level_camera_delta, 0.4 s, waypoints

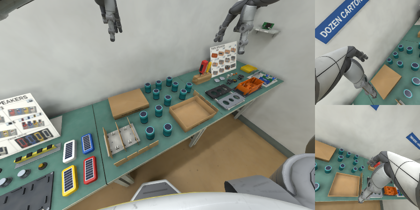R 248 127 407, 0 100 0, -14 0 99, 104, tips 9 -10 133, 26 112 135, 7 113 135, -11 43 71. L -165 120 499, 0 100 0, 14 0 -99, 104, tips 9 10 133, 26 -112 135, 6 -113 135, -11 -43 72. Base. Camera 657, 0 74 67, 100 0 0

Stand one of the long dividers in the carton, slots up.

R503500500500500500500t500500500i500500500r500500500 L503499500500500500500t500500500i500500500r500500500 B490424577
